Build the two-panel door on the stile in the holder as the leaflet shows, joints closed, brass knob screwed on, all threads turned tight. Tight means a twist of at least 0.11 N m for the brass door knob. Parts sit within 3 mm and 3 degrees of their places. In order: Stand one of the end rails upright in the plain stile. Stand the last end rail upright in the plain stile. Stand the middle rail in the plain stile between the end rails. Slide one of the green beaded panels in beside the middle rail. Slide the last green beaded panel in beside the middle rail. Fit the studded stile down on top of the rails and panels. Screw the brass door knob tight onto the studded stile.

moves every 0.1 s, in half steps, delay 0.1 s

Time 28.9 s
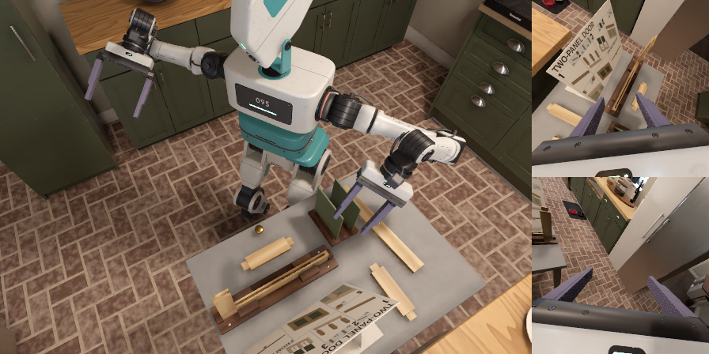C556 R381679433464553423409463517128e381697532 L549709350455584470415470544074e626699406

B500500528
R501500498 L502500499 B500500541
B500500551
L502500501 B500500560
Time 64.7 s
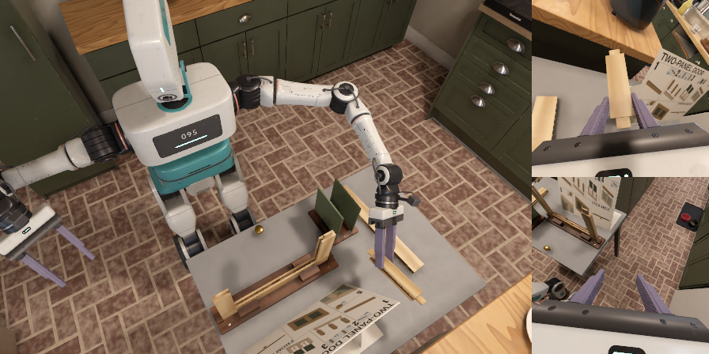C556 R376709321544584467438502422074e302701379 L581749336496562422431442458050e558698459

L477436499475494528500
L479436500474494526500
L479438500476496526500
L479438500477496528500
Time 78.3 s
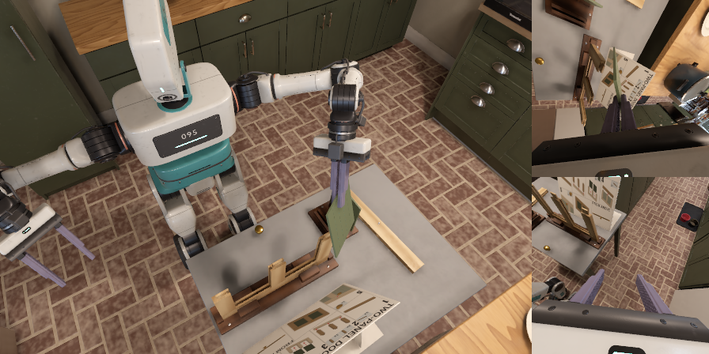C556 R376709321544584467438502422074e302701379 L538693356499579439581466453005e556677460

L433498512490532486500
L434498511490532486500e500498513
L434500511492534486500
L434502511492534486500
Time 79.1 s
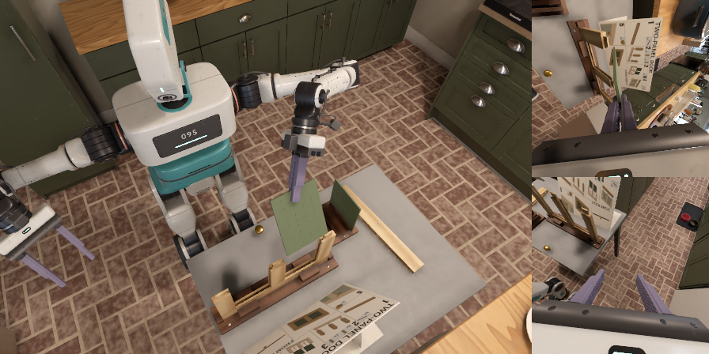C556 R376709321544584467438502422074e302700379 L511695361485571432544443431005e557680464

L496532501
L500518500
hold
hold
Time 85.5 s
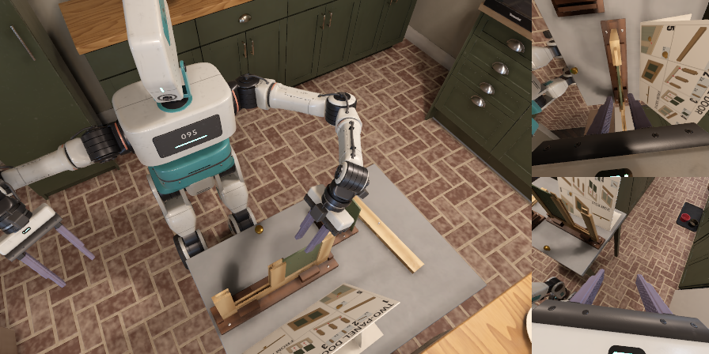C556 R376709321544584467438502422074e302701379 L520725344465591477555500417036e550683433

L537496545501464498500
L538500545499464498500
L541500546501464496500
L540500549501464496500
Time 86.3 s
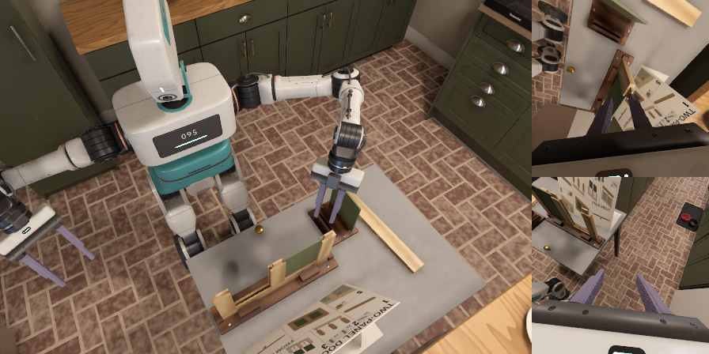C556 R376709321544584467438502422074e302701379 L536724364486592463591496458036e557683460

L538506545499466496500
L538510545497464497500
L536516544496464499500
L535520542496464499500
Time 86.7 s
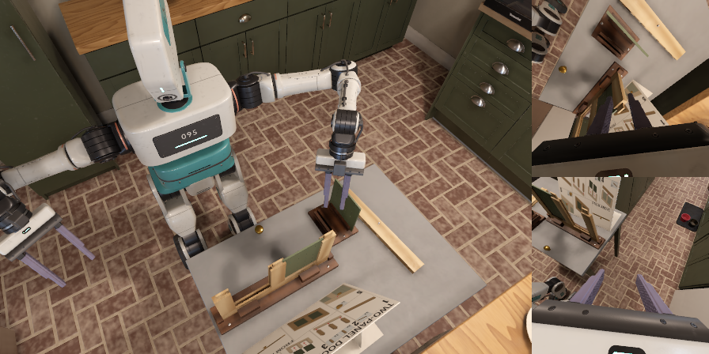C556 R376709321544584467438502422074e302701379 L545725374499591459598494484036e558686472

L535524542494464500500
L533528540492466500500
L532532538492466500500
L532534538491466498500
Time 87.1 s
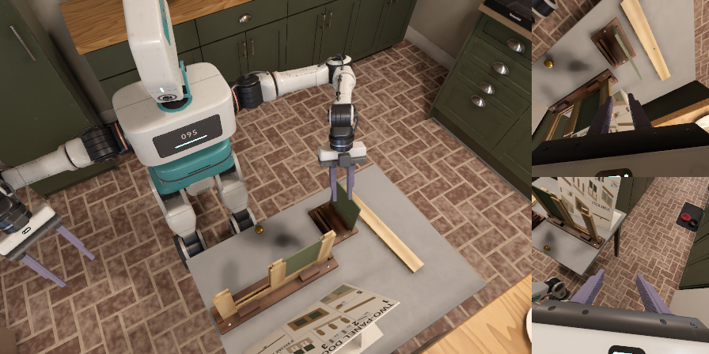C556 R376709321544584467438502422074e302701379 L553730383511589456599493511036e556690484

L532534536489466499500
L530534539489466499500
L527532534492470500500
L522524525494476500500
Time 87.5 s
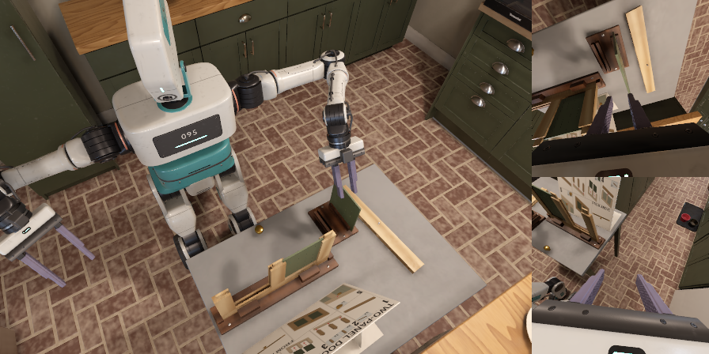C556 R376709321544584467438502422074e302701379 L560738391523585453593495537036e552694496

L515514514496484499500
L506506507498494501500
L501502502
hold
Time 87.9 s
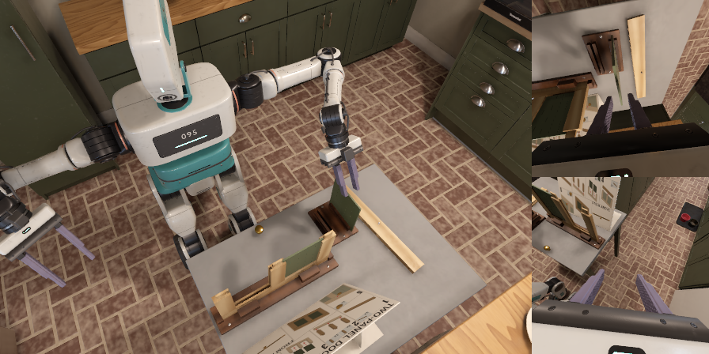C556 R376709321544584467438502422074e302701379 L563741395529584453588497548036e550695500

hold
L500518500
L500538500
L500548500
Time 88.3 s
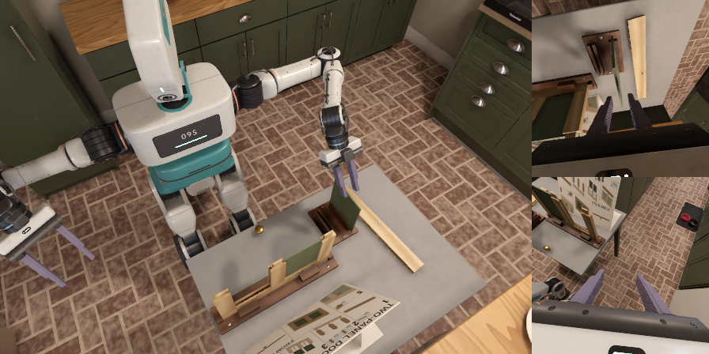C556 R376709321544584467438502422074e302701379 L563744395529584454588497548036e550695500

L500548500
L500538500
L500524500
hold
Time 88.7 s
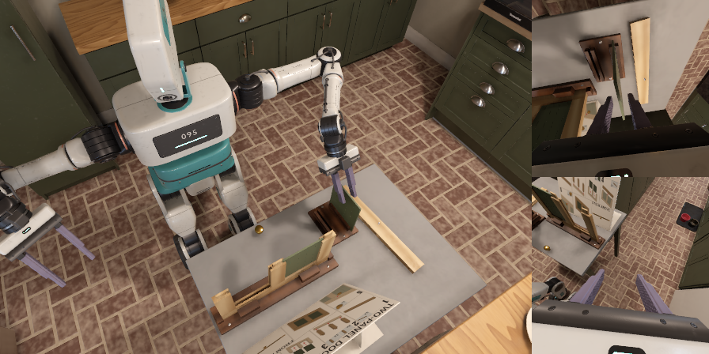C556 R376709321544584467438502422074e302701379 L563753395528584454588497548036e550695501

L501502502
hold
L500500500500500500465
hold
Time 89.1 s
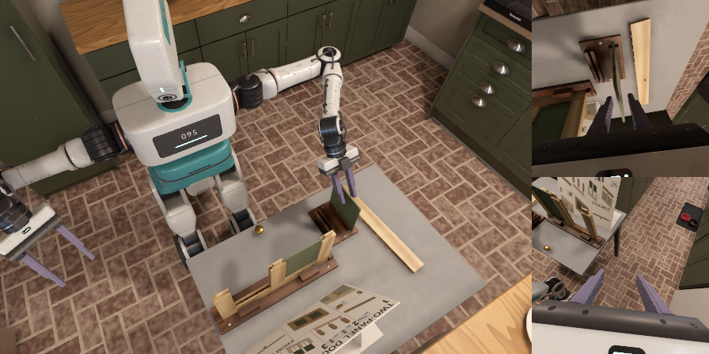C556 R376709321544584467438502422074e302701379 L563754395529584453588497548036e550695501

hold
hold
hold
hold
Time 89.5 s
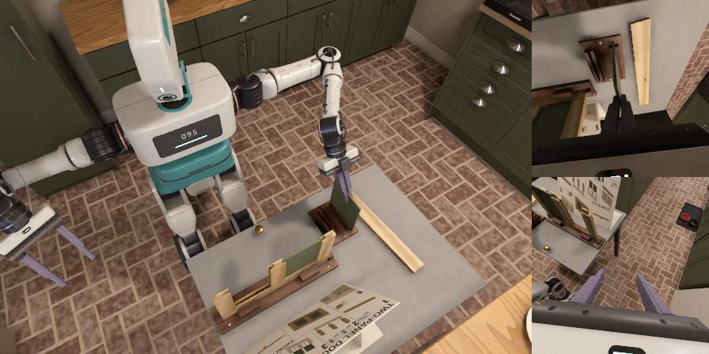C556 R376709321544584467438502422074e302701379 L563754395529584453588497548005e550695501

L500492500
L500480500
L500460500
L500440500
L500438500
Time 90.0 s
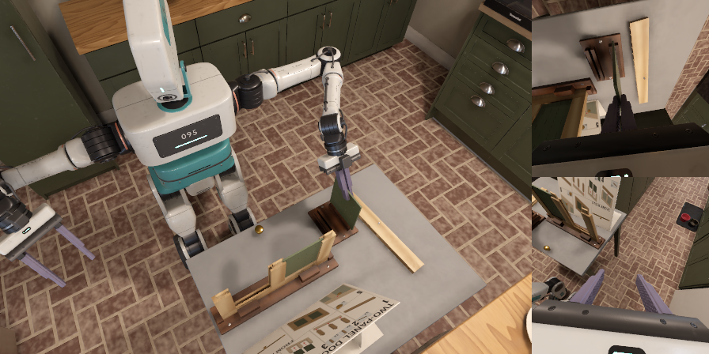C556 R376709321544584467438502422074e302701379 L563749395529584454588497548005e550695501

L499452498
L501472498
hold
L500498500
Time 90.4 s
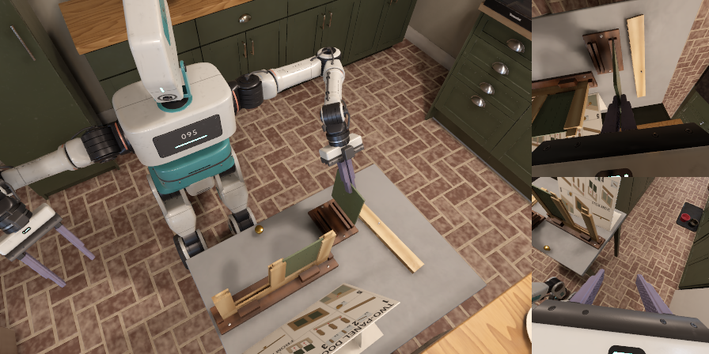C556 R376709321544584467438502422074e302701379 L563739395528584454588497548005e550694500

hold
hold
L492482494501506498500
L482460489501514496500
L469434480500524494500
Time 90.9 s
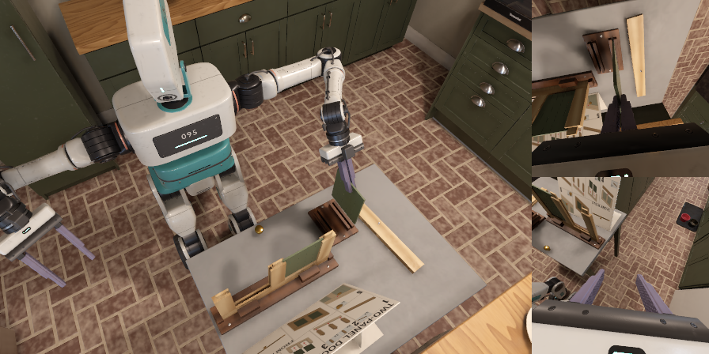C556 R376709321543584467438502422074e302701379 L562737394528584453588496546005e550694499

L459416475500530494500
L456410471502532491500
L456408471502534491500
L456408471502534491500
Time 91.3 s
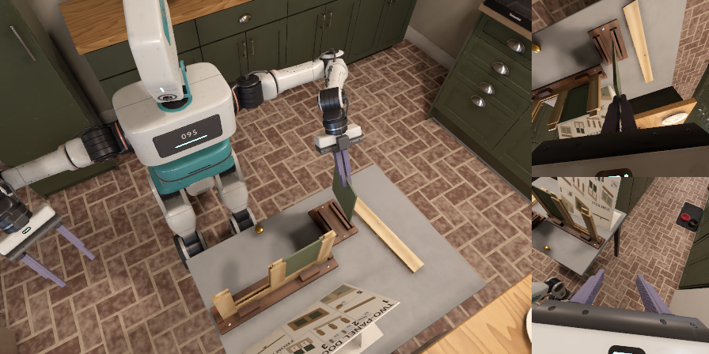C556 R376709321543584467438502422074e302701379 L554721389523583449596491527005e553692493

L457408473499532490500
L455410474499532490500
L454412472500534492500e506460444
L451418469500534492500e502456445
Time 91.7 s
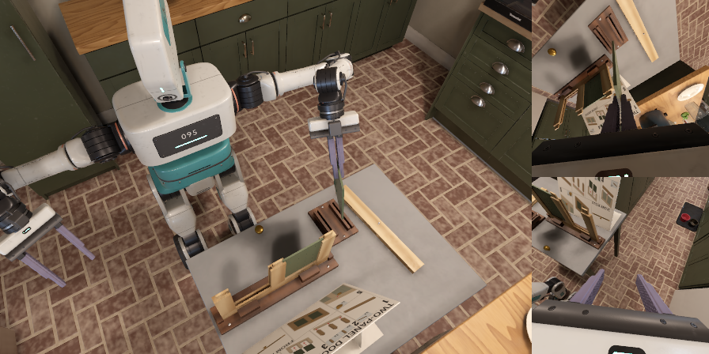C556 R376709321543584467438502422074e302701379 L544701384515582444599484502005e556686481

L446428466499532490500e500458444
L439442462498532488500e497462442
L434452459497532488500
L426464455495532489500
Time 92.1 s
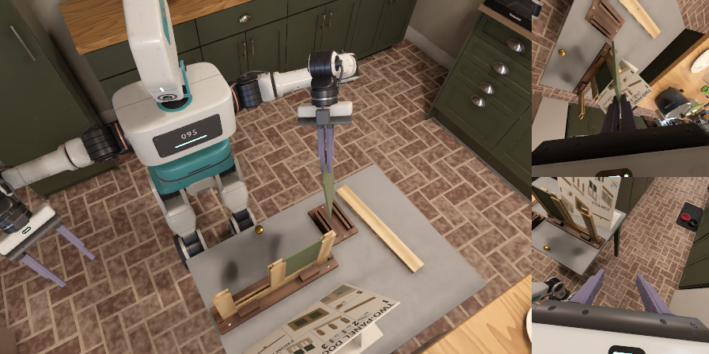C556 R376709321543584467438502422074e302700379 L532685376507581442595476478005e556676468

L421476453495532489500
L414488449495534489500
L411496447495534489500e485480444
L411504445495532489500e483482444
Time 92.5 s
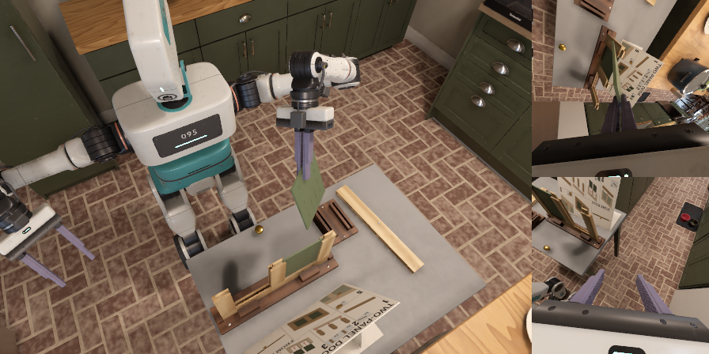C556 R376709321543584467438502422074e302700379 L515679366499579439584467456005e554671455

L411510447493532490500e481486443
L411518447492532488500
L414524449490532488500
L414530450490532488500
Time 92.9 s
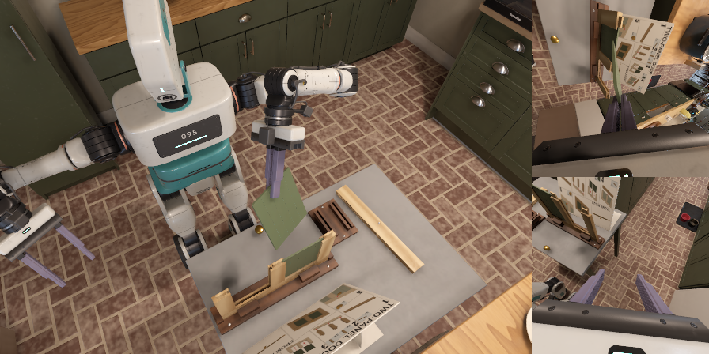C556 R376709321543584467438502422074e302700379 L496681355490577437568458439005e550667442

L417536452490532486500
L419542453490530486500e479510450
L425544458490528488500e480512454
L445550468491522492500e488520466
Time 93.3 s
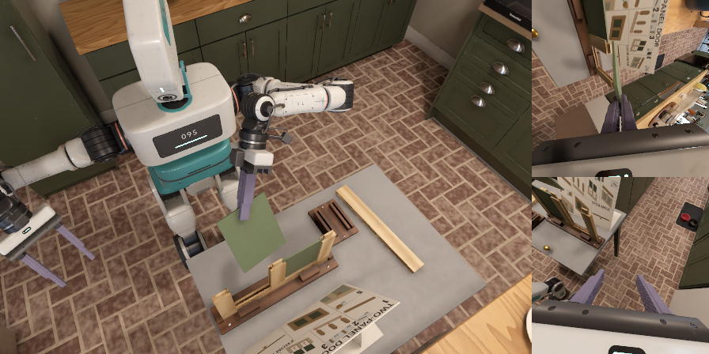C556 R376709321543584467438502422074e302701379 L477689344482573434547448429005e545669429

L467552481494514495500
L488546493
L498534499
L500516500
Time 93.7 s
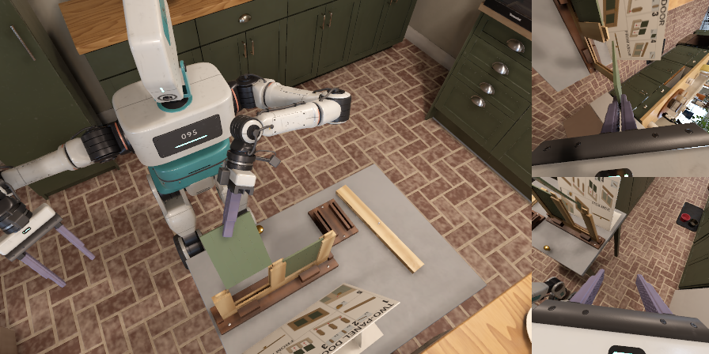C556 R376709321543584467438502422074e302701379 L468700339478571434536443426005e543674424

hold
L502500501
hold
hold
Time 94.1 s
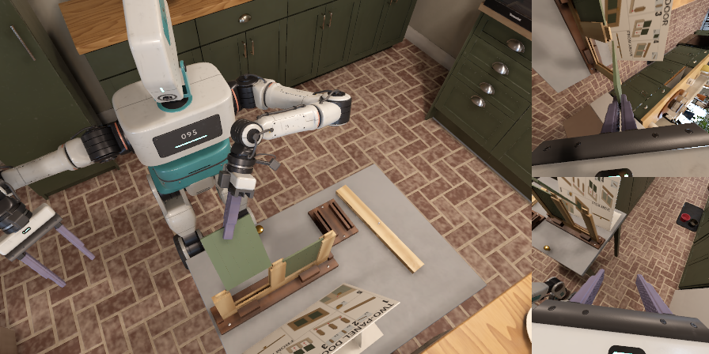C556 R376709321544584467438502422074e302701379 L469702339478571434536443426005e544675424

L500504500
L500508500
L500514500
L500518500
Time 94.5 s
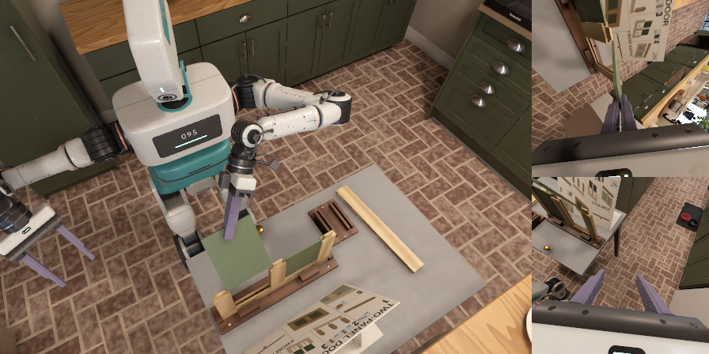C556 R376709321544584467438502422074e302701379 L469703339478572434536443426005e544675424

L500516500
L500514500
L498508499
L497504497
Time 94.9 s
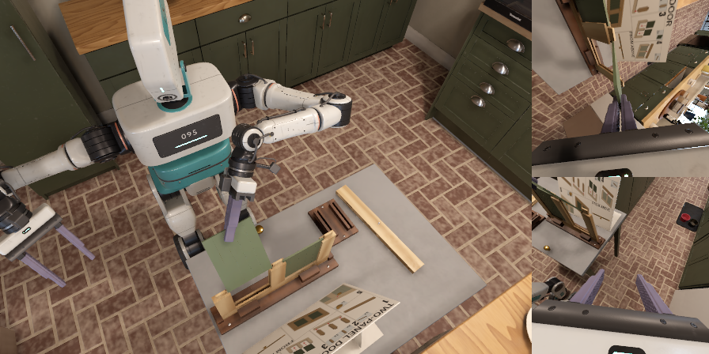C556 R376709321544584467438502422074e302701379 L469707339478572434537443426005e544677424

L498504499499500502500
L500504500499500504500
L506504500502500506500
L509502495505500509500
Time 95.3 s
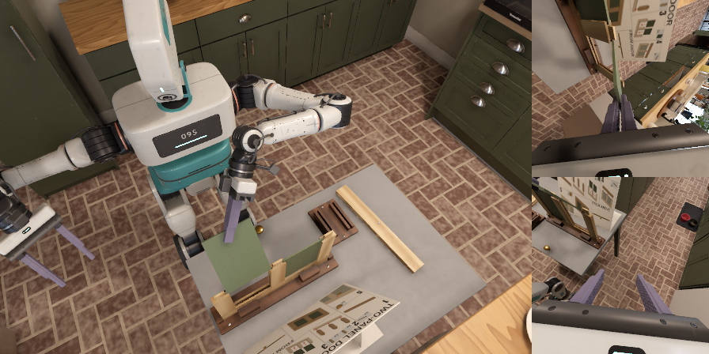C556 R376709321544584467438502422074e302701379 L468707339477570432538442428005e545678424

L512496486514500512500
L517492474525500515500
L519490467530502516500
L519492465530500518500
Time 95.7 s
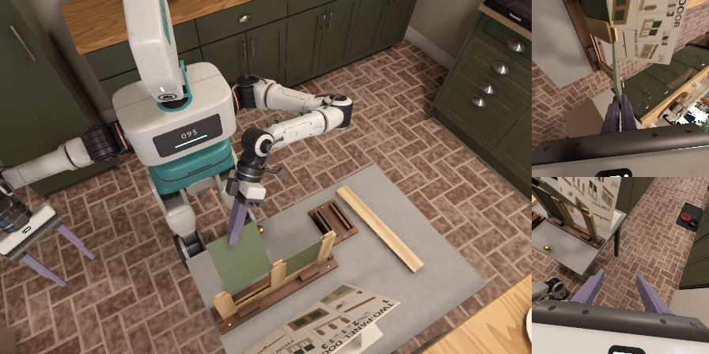C556 R376709321544584467438502422074e302700379 L471706336471574439543453423005e545679424

L518494463532500517500
L520496463532500517500
L522500462530500518500
L522500462528498517500
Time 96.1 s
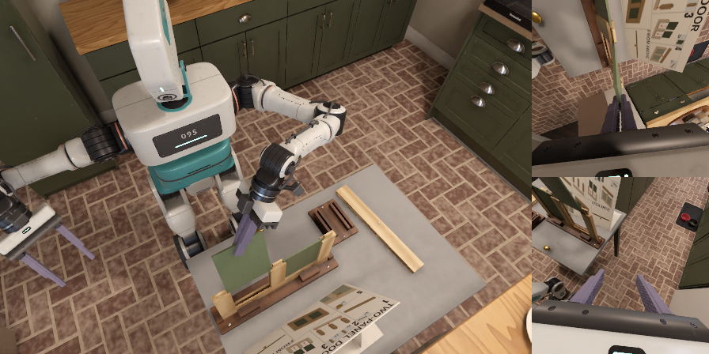C556 R376709321543584467438502422074e302701379 L476703328460582458546479414005e538679415

L517498468522498512500
L511496480515500508500
L505498490507500504500
hold
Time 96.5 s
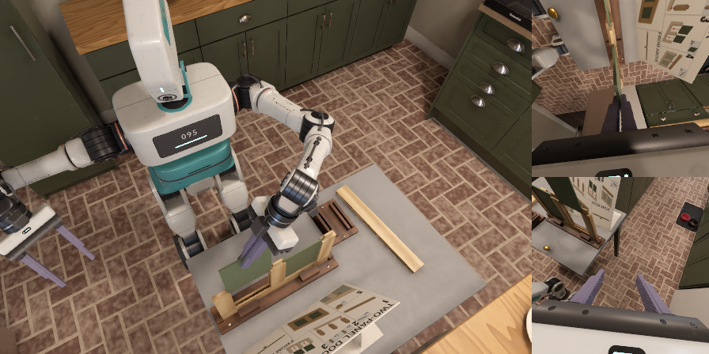C556 R376709321543584467438502422074e302700379 L479703322452584474547499412005e529678406

hold
hold
L500514500e506502505
L500534500e512514507
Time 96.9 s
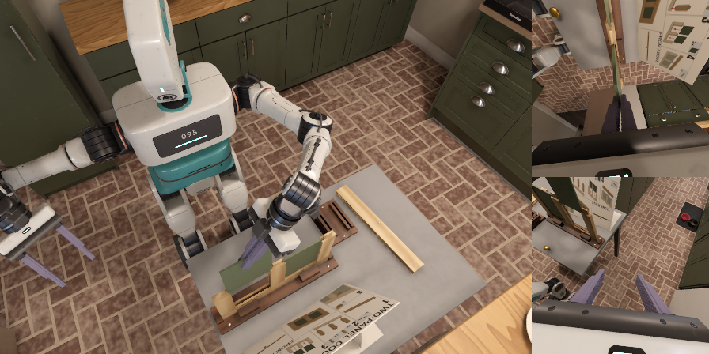C556 R376709321544584467438502422074e302700379 L480703321452584474548500412005e528678406

L500556500e520530511
L501572502e522540510
L501580502e519544509
L500580500e515542508
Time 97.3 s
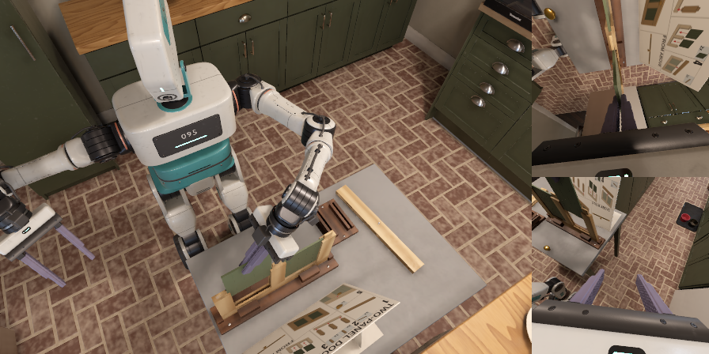C556 R376709321544584467438502422074e302701379 L480715321452584474548500412005e531683407

L500578500e512540507
L502576499e510540505
L500566500e508534506
L501554502e506528505
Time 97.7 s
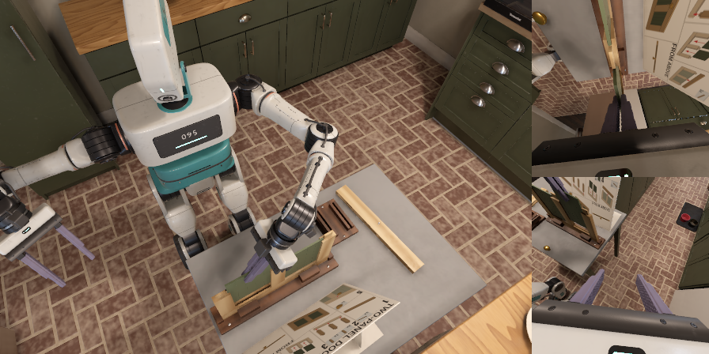C556 R376708321544584467438502422074e302700379 L480732321452584474548500412005e534692409

L501540502e506518507
L500528500
L500518500
L500514500
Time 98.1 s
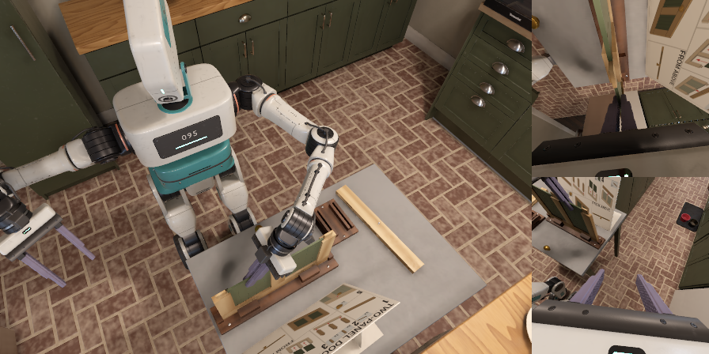C556 R376709321544584467438502422074e302701379 L480741322452584474548500412005e535697410

hold
hold
hold
L500504500500500500531
hold
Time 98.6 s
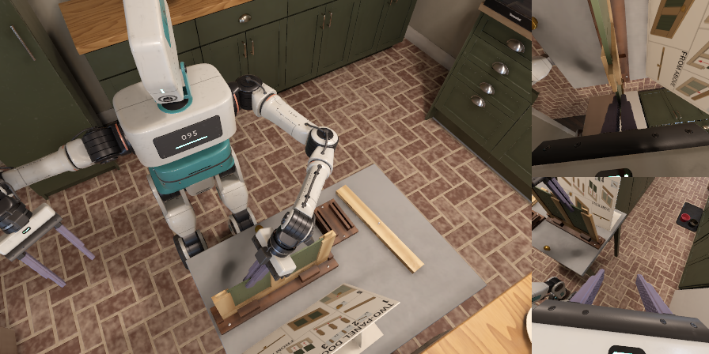C556 R376709321544584467438502422074e302701379 L480743322452584474548500412005e535697410

hold
hold
hold
hold
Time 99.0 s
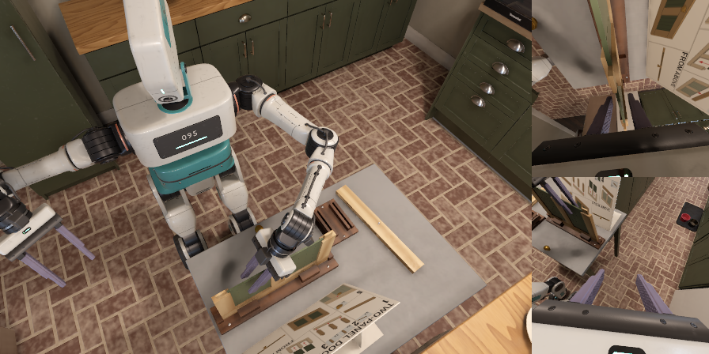C556 R376709321544584467438502422074e302701379 L480743321452584474548500412036e535698410

L500488500
L500466500
L502440501500498500500
L508422506500496500500
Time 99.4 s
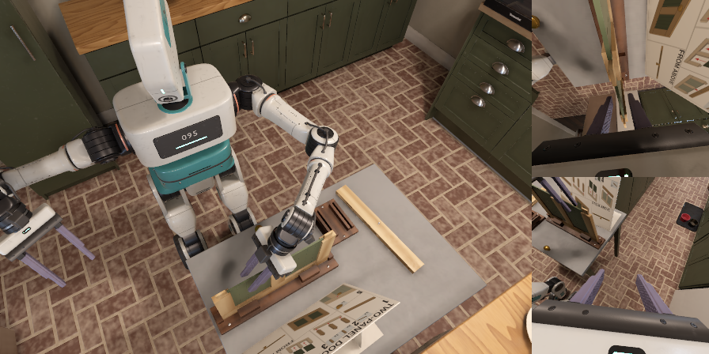C556 R376709321544584467438502422074e302701379 L480738322452584474548500412036e535696410

L529428519502490499500
L555454538505482496500e535468542
L576476552507474496500e549476560
L587488560509470495500e550486569
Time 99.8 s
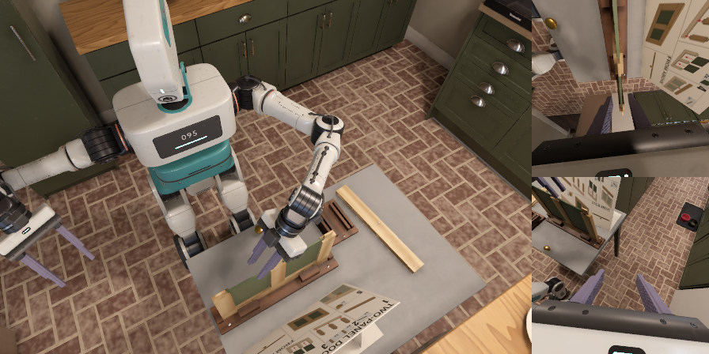C556 R376709321544584467438502422074e302701379 L488726327456585471557501418036e539689414

L589496561509468495500e547494574
L589498561508468493500e541492575
L590496563507468494540e535490577
L590498565507468496540
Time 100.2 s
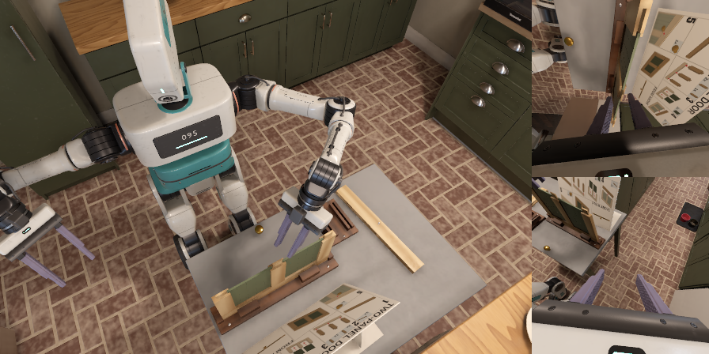C556 R376709321544584467438502422074e302701379 L508724341468588466575502434036e550687430

L592498562505468496540
L591498561505468496540
L590500563505468496532
L590502563503468497500e513500580
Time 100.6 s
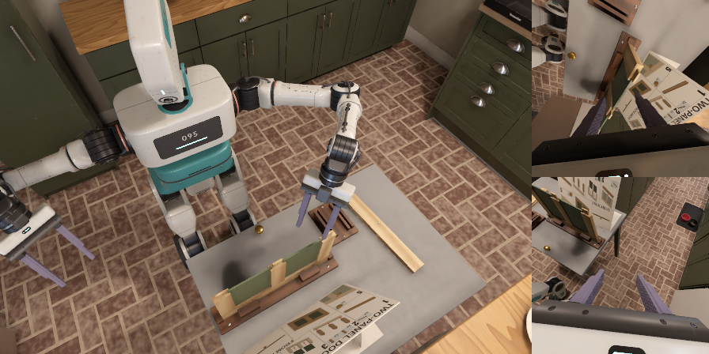C556 R376709321544584467438502422074e303701379 L528724354479590462589502455077e556687447

L589508561501468496500
L584514558501468496500
L581524555501468498500
L576534552499468498500
